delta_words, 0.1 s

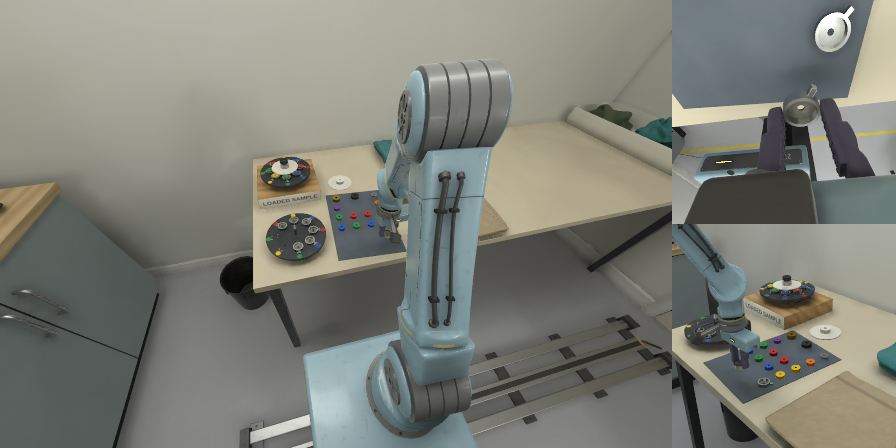R 148 563 474, 0 100 0, 96 0 29, 30. Camera 639, 0 74 67, 100 0 0

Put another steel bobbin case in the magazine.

R left 44 up 22 near 3 ccw 15 close 30
